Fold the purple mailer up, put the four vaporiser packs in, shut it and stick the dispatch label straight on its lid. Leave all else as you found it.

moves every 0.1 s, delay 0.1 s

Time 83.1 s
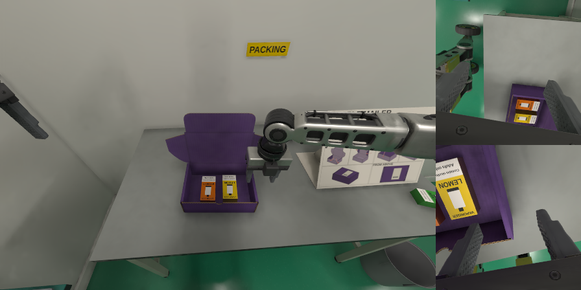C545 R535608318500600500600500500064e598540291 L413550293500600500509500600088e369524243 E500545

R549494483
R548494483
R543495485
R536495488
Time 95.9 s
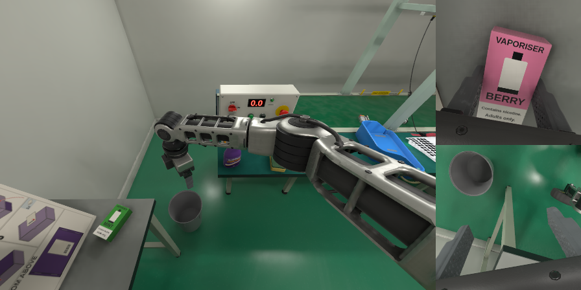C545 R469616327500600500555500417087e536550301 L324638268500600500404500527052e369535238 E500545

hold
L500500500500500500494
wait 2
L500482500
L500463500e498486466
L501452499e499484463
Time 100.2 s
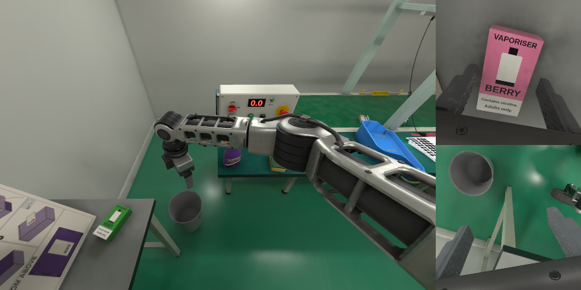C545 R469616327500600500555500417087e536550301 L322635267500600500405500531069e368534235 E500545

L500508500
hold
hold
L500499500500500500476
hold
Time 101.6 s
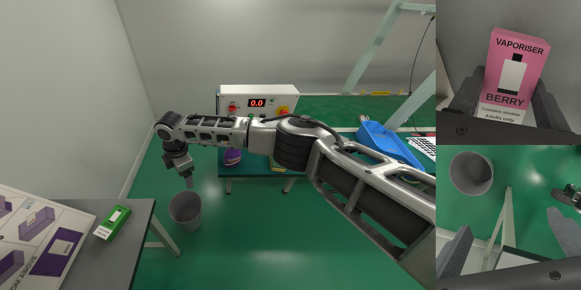C545 R469615327500600500555500417087e536550301 L322624268500600500405500531051e368530228 E500545

L500450500500500500500
L500451500
L500451500
L500451501501500502500
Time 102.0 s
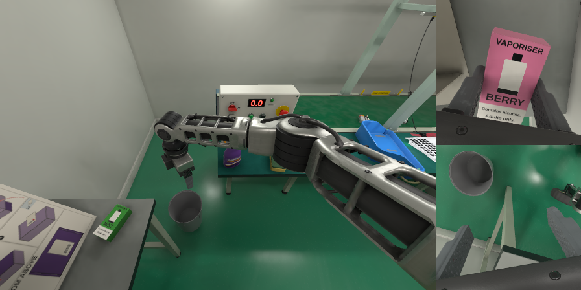C545 R469616327500600500555500417087e536550301 L322603267500600500405500531051e370526217 E500545

L499450501502500505500
L498450501503500509500e505494483
L498450501504500511500e506495482
L497450501504500511500e505495486
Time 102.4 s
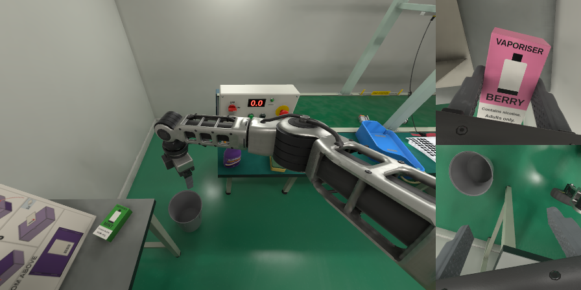C545 R469616327500600500555500417087e536550301 L322581268492600503405491531051e372523210 E500545

L500454502504501510500e505495488
L516472507502508506500
L534492512498515501500
L542501515497518499500
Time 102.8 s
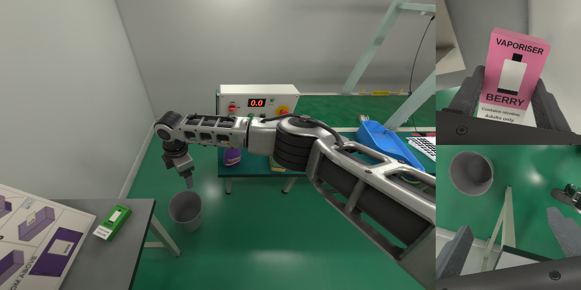C545 R469616327500600500555500417087e536550301 L324562269478597509409477535051e374521204 E500545

L543502515497519498500
L543501514497519497500e500502499
L543501514497519497500e498504503
L543502514497519498500e498503504
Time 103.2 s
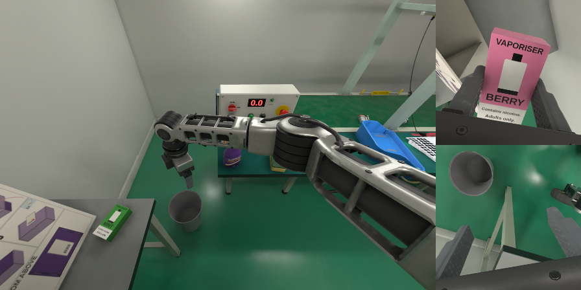C545 R469616327500600500555500417087e536550301 L342563275483598510422480560051e375520203 E500545

L543502514496519498500e497501507
L543501514496519498500e495503512
L543501515497519498500
L543502514497519497500
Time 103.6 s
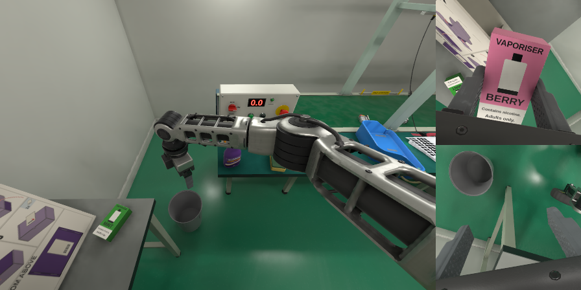C545 R469615327500600500555500417087e536550301 L361563281488599508442486580051e374521206 E500545

L542502513497519497500
L542501514497519498500
L543501514497519498500
L543501513497519498500
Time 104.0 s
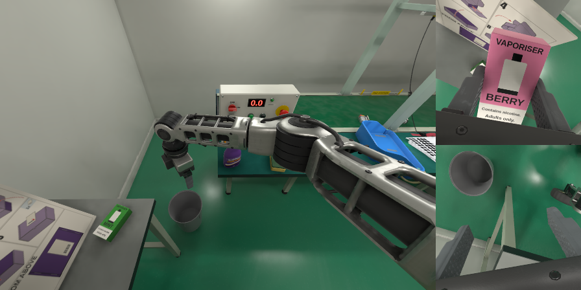C545 R469616327500600500555500417087e536550301 L380564287493600507467491594051e371523214 E500545

L542501513497518498500
L542501513497518498500
L542501514497519498500
L541501513497518498500
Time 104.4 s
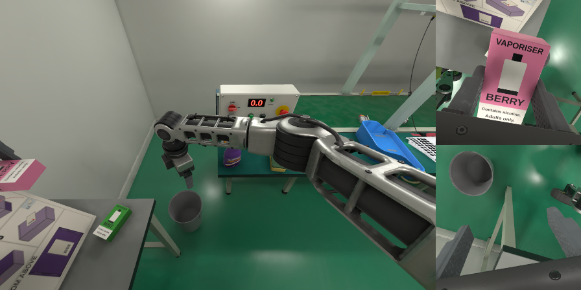C545 R469616327500600500555500417087e536550301 L398565293497600503495496600051e368526228 E500545

L537501511497516498500
L522500507498510499500
hold
hold
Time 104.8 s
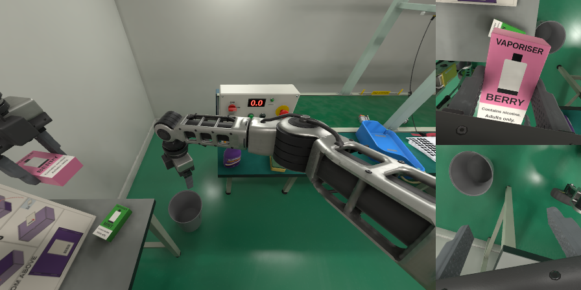C545 R469616327500600500555500417087e536550301 L413565298500600499518501598051e369531244 E500545

hold
L500500500
B500500507
B500500518
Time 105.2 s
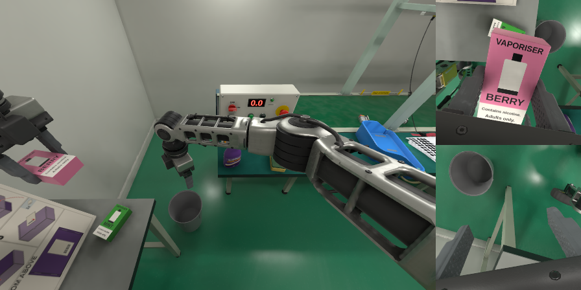C545 R469616327500600500555500417087e536550301 L413565298500600500518500598051e369531244 E500545

B500500532
R499500499 B500500544
L499500499 B500500554
R499500500 B500500562
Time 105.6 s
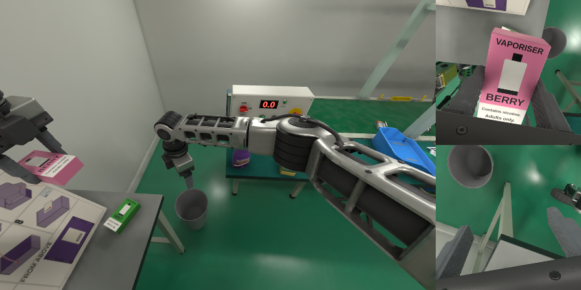C545 R469616327500600500555500417087e536550301 L413565298500600500517500598051e369531244 E500545

R499500500 B500500569
B500500573
B500500575
B500500574
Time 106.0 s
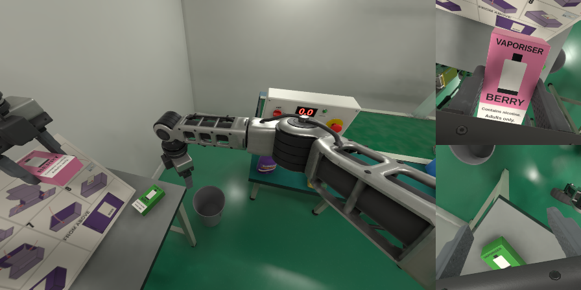C545 R469616327500600500555500417087e535550301 L413565298500600500517500598051e369531244 E500545

B500500571
B500500566
B500500558
B500500549
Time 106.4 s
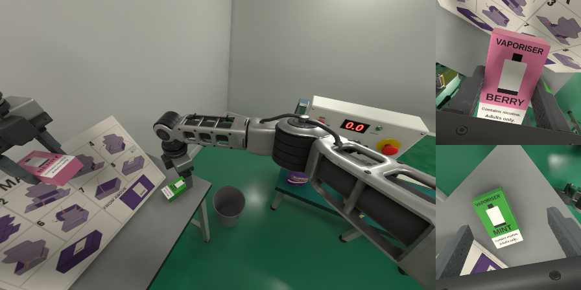C545 R469616327500600500555500417087e535550301 L413565298500600500517500598051e369531244 E500545

B500500538
R501500500 B500500525
B500500512
R502500501 L501499501
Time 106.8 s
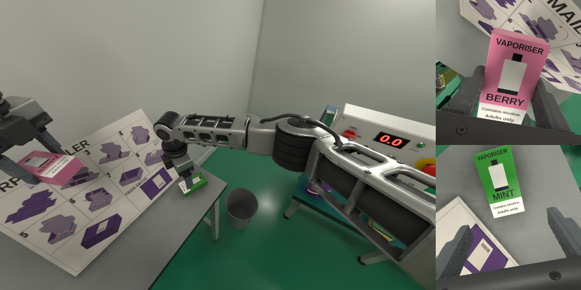C545 R469616327500600500555500417087e535550301 L413565298500600500518500598051e370531244 E500545

hold
hold
L500500500
hold
hold
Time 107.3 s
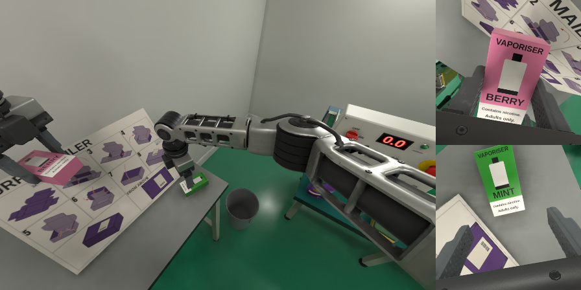C545 R469616327500600500555500417087e536550301 L413565298500600500517500598051e369531245 E500545

R508514507500500500496 L502498501500508500500
R515528514500499500492 L504496501500516500500
R515534514 L505495502500518500500
R509532509500499500495 L505495502500518500500
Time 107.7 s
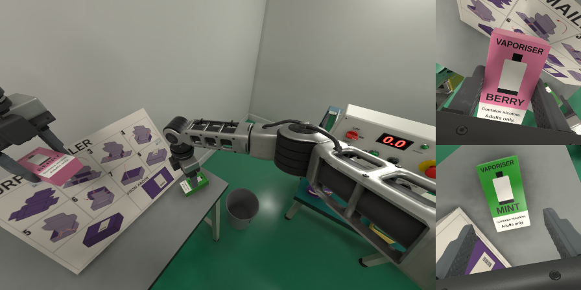C545 R473623331500600500556500417079e537553300 L414564298500600500532500595051e370531246 E500545

R504527504 L505495502500518500500
R501522502500500500495 L505495502500518500500
R500518501 L505495502500518500500
R500514500500500500473 L505495502500518500500
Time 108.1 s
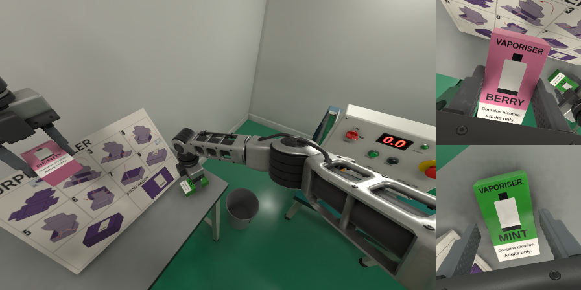C545 R475635333500600499556499417069e535559297 L416562299500600500557500582051e370532249 E500545

R501508500 L505495502500518500500
L505496502500518500500
L504496503500519500500
L504495503500519500500
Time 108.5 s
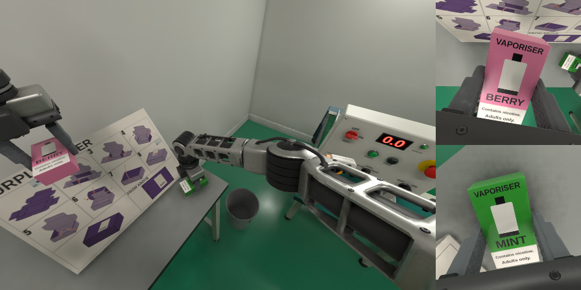C545 R475637333500600499556499417052e533560297 L419560300500600500577500564051e371532253 E500545

L504495503500518500500
L505496503500518500500
L505496502499518500500
L505496502499518500500e501496506
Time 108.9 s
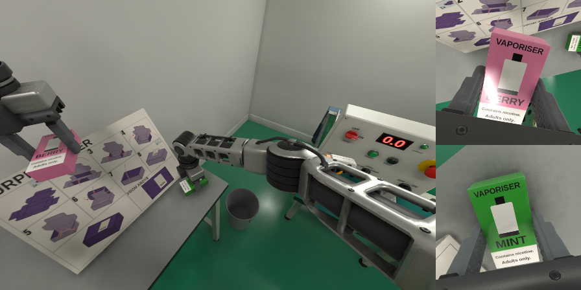C545 R475637333500600499556499417052e533560297 L421558301500600500592500539051e372533256 E500545

L505496503500518500500e500493503
L504495503500518500500e500494504
L504495503500518500500e502496506
L504496503500517500500e502497505
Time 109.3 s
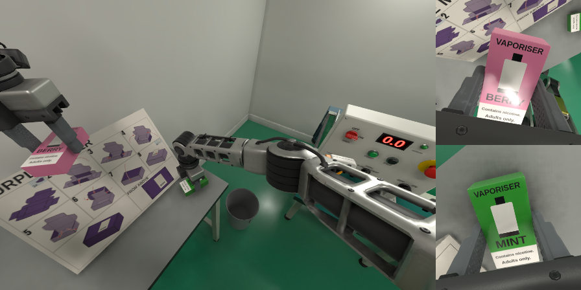C545 R475637333500600499556499417052e533560297 L423556302500600500599500513051e373531258 E500545

L503498502500510500500e501498503
hold
hold
L500500501500500500500
R501501500
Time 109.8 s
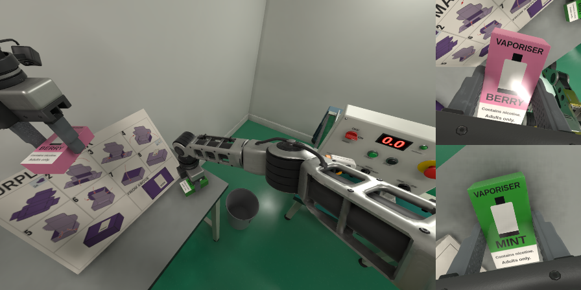C545 R475637333500600499556499417052e533560296 L424556302500600500600500500051e374530260 E500545

R507487497501499500500
R516470493501496500500e535485516
R529466487500492501500e548482517 Le499498498
R541475481499489500500e556486510
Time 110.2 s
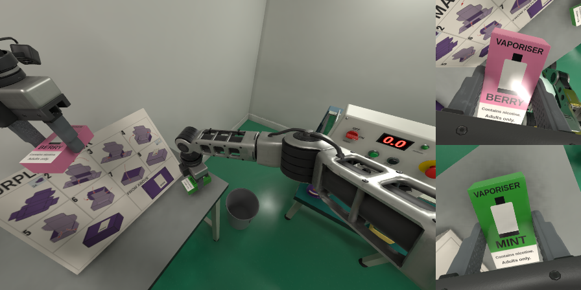C545 R480628330500600501560501420052e541557300 L424555302500600500600500500051e374530260 E500545

R547483479499488500500e556490504
R548488478499487500500e554490499
R549490477499487499500
R550490477500487499500
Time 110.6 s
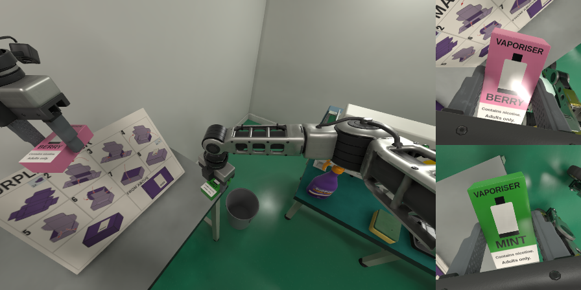C545 R500622321499600501574501432052e565552302 L424555302500600500600500500051e374529259 E500545

R550491477500487499500
R549491477499487500500
R549490477499488500500
R550490478500488499500e546484475
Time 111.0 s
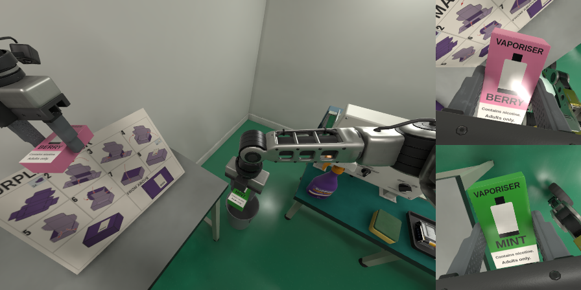C545 R521618311499600501585501448052e587548296 L424555302500600500600500500051e374529259 E500545

R549490478500487499500
R549491477499487500500
R550491477499487500500
R549491478500487499500
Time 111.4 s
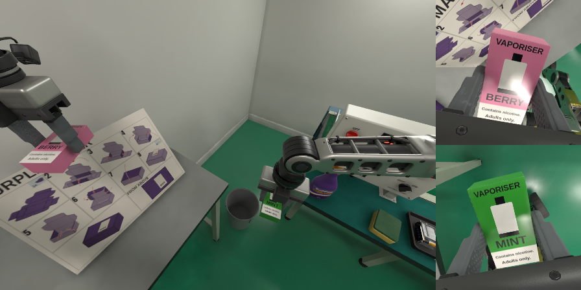C545 R542614301499600500594501465052e607542282 L424555302500600500600500500051e374529259 E500545

R549491478500487499500
R549491478500487499500
R548491477500487500500
R547491478500488500500
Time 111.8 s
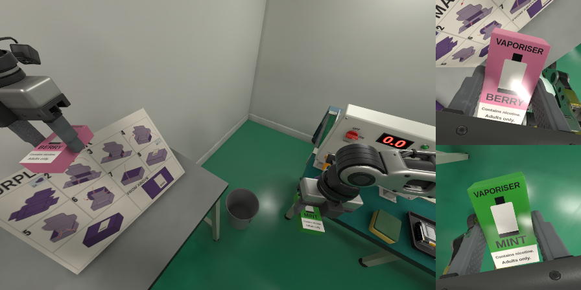C545 R564610292499600501599501484052e623537260 L424555302500600500600500500051e374529259 E500545

R543492480500489499500
R536493484500491499500
R520496490499494500500
R507499497
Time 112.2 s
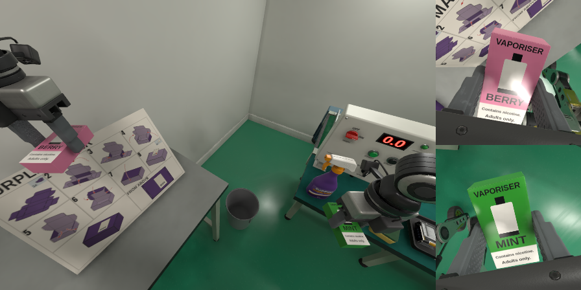C545 R581607284499600501600501498052e628532235 L424555302500600500600500500051e374529259 E500545

hold
hold
B500500499
B497500494
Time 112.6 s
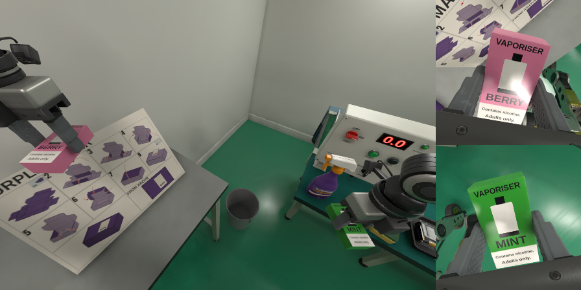C545 R581607284499600500600501500052e629531233 L424555302500600500600500500051e374529259 E500545

B493500484
B488500472
B483501461
R500500499 B478501451
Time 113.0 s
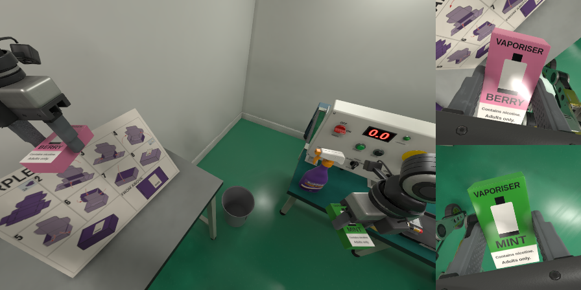C545 R581607284499600500600501500052e628531235 L424555302500600500600500500051e373529258 E500545

R500499498 B474501443
L501499500 B471501436
L501499500500501500500 B468502430
R500500500 B467503425
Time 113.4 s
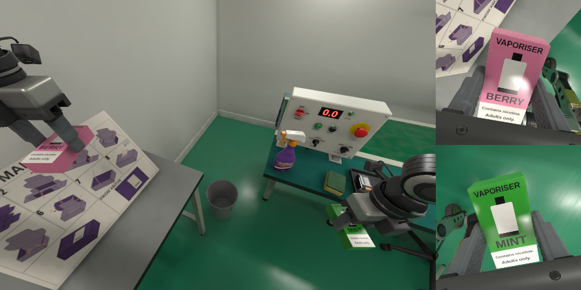C545 R581607283499600500600501500052e628531237 L424555302500600500600500500051e373529258 E500545

B466503422
R500500500500501499500 L500500500 B466502422
B466502424
R500500500500500500500 B467502427
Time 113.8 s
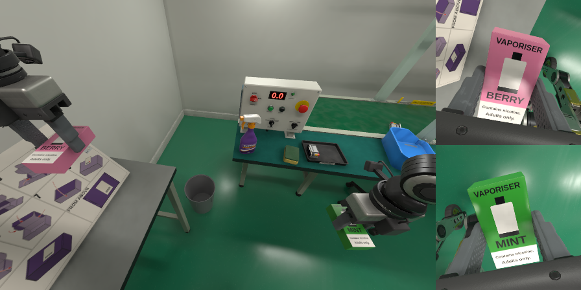C545 R581607283500600501600500499052e628531238 L424555302500600500600500499051e373529258 E500545

B469502431
B472502437
L499500500 B476502445
B480501455
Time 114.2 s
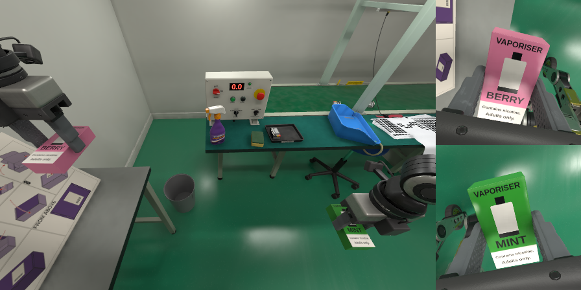C545 R581607283499600501600501499052e628531237 L424555302499600500600501499051e373529259 E500545

B485500465
B489500476
B494500487
R499499501 L499500500500499499500 B496500496
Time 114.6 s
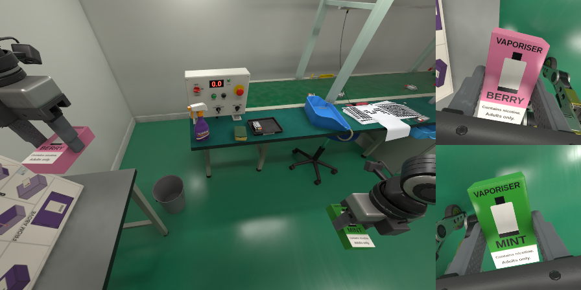C545 R581607283499600501600501499052e628531233 L424555302499600500600501499051e373529259 E500545

B490500500
L499500499500500500500 B478500501
L500499497 B466500500
B455500499
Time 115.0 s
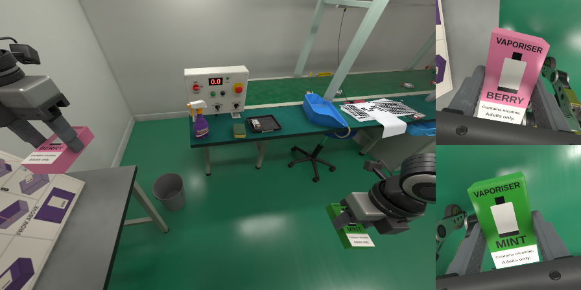C545 R581607283500600500600500499052e629531234 L424555302500600499600500500051e374529260 E500545

B447500499
B441500499
B437500500
B435500500
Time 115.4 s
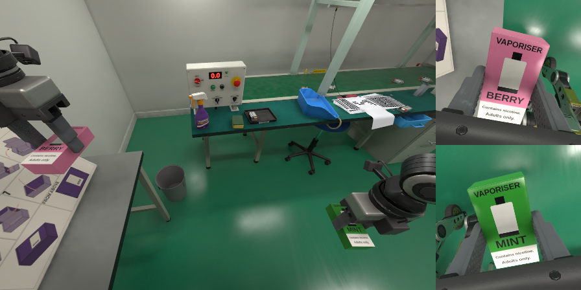C545 R581607283500600500600500499052e629531236 L424555302500600500600500500051e374529262 E500545

B436500500
B438500499
B443500499
B449500500
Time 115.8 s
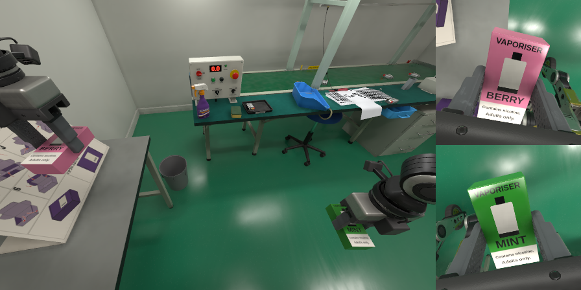C545 R581607284500600501600500499052e629531236 L424555302500600500600500500051e373529262 E500545

B458500500
B468500500
B479500500
B491500500
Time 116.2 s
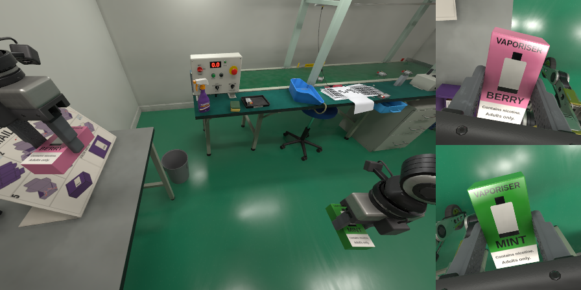C545 R581607284500600501600500499052e629531234 L424555302500600500600500500051e373529261 E500545

B498500502
B501500507
B500500514
B500500521
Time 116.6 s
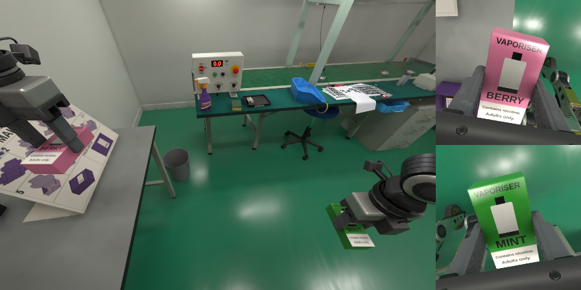C545 R581607283500600500600500499052e629531232 L424555302500600500600500500051e374529259 E500545

R499500500500499500500 B499500528
R499500501 B499500534
B499500539
L499499499 B500500545
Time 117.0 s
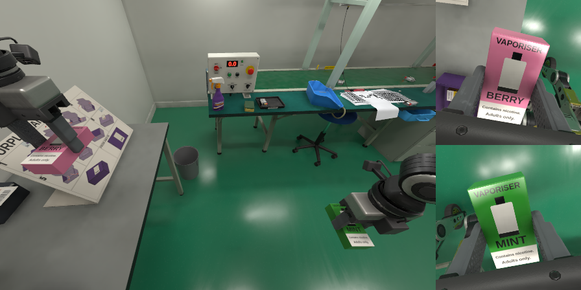C545 R581607284500600500600500500052e629531231 L424555302500600500600500500051e374529261 E500545

B500500551
B500500556
B500500560
B500500565
